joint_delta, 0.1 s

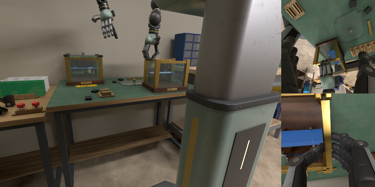R joints 99 26 -111 104 -67 5 79, 502 -90 985, 0 8 -100, 3 100 8, 7, tips 0 -13 143, 23 13 146, 0 12 146, -23 11 146. L joints 117 19 -128 73 -59 48 -65, 620 127 1117, -14 -26 -96, 85 -53 2, 126, tips 0 76 145, 23 -74 147, 0 -74 147, -23 -74 147. Torso joints 824. Base. Camera -325 355 1027, 87 -40 -29, -41 -91 3

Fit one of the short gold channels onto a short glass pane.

R490500498487506504489493t500521489i500487494m500487494r500486494 L500500500500500500500499t500500500i500500500m500499500r500500500 B500500500
